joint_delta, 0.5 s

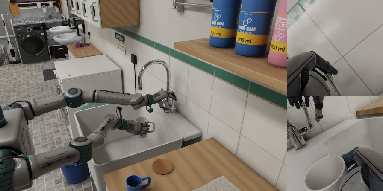R joints 79 -16 80 44 1 70 -40, 717 201 821, 64 55 -54, 65 -76 -1, 70, tips 15 5 123, 21 91 122, 4 89 123, -13 86 119, -28 86 105. L joints 95 15 73 42 11 35 -100, 881 140 963, 70 5 -72, -71 -6 -70, 63, tips 15 -10 122, 21 -85 123, 4 -92 123, -12 -86 120, -27 -87 105. Torso joints 691. Camera 310 -896 1593, 32 84 -44, 93 -37 -3

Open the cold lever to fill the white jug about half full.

R501501500503500502499485t502532494i500482501m500491499r500496500 L550579475669552590444484t500500500i500500500m500513499r500500500l500500500 T499
